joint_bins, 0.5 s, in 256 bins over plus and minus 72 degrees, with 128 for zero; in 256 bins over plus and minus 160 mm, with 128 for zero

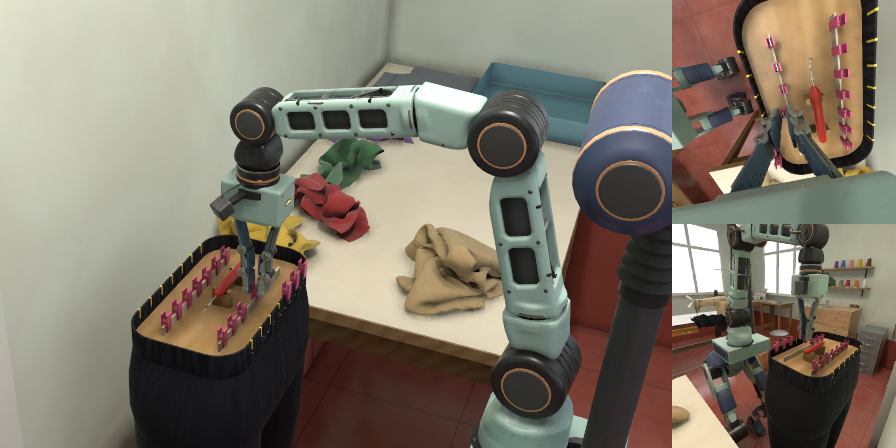R joints 6 10 7 94 -1 76 89, 475 2 1031, 0 0 -100, 100 3 0, 11. Torso joints 237. Base. Camera -48 1117 1868, 29 -81 -51, -93 -37 6

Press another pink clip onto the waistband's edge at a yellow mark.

129 118 127 138 129 127 127 0 128 128 128 128
